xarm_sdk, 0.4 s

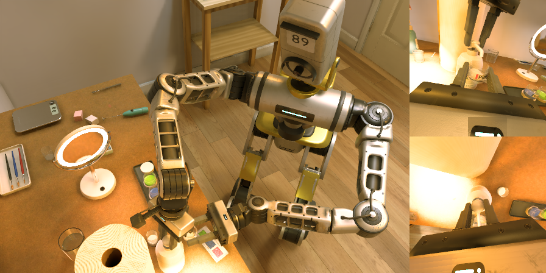R 587 -194 890, 18 -6 -98, -36 -93 -1, 28. L 533 -164 842, 69 -72 1, -72 -69 0, 39. Base. Camera 902 39 1706, -61 -26 -75, -39 92 0
right.set_servo_cartesian([586.8, -193.9, 889.5, -179.7, -10.9, -21.4])
right.set_gripper_position(213)
left.set_servo_cartesian([533.1, -164.0, 842.2, 14.5, -89.7, 119.1])
left.set_gripper_position(305)
base.move(0.0, 0.0, 0.0)

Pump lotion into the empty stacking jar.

right.set_servo_cartesian([587.8, -193.6, 890.0, -179.9, -10.7, -21.2])
right.set_gripper_position(0)
left.set_servo_cartesian([533.8, -164.2, 841.7, 28.4, -89.7, 105.3])
left.set_gripper_position(10)
base.move(-0.3, 0.0, 0.0)
